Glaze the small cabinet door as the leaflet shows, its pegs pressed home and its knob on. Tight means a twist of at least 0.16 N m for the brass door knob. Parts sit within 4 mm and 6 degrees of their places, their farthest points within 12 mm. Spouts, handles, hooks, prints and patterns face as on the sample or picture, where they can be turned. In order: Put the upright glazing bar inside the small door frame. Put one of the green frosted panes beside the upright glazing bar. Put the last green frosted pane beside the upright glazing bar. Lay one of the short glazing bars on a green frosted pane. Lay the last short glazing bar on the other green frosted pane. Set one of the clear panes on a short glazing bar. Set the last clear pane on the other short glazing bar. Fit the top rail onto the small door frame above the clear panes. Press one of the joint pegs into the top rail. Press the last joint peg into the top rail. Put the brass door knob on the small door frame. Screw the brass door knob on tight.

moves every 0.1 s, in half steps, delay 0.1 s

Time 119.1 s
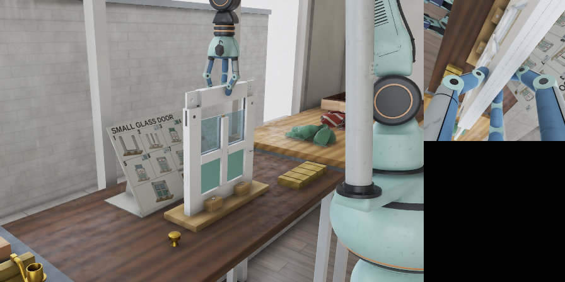C516 R512543526500600500423500564028t500483650i519516648m482516648e588452495

hold
hold
R500504500
R500498502
R500496502
R500496502
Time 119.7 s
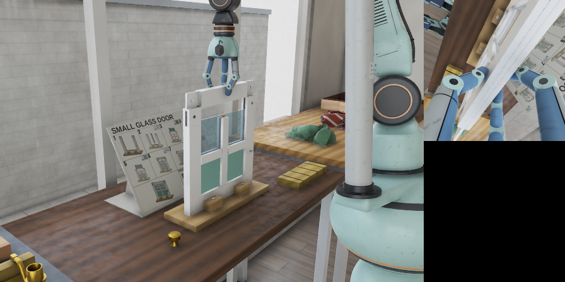C516 R512543526500600499423501564027t500483650i519516648m482516647e587452495

hold
R500498504
hold
R504498502
R506498500
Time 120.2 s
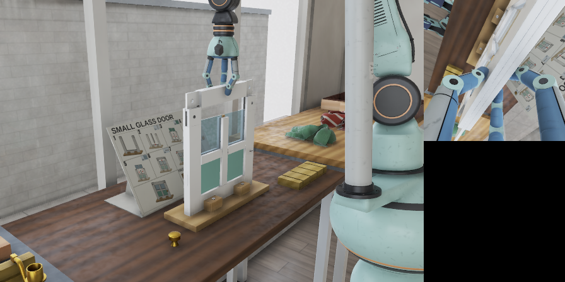C516 R512543526500600499423501564027t500483650i519516648m482516647e587452495

R504500498
R502500496
R502498496
R500498496
R496500498
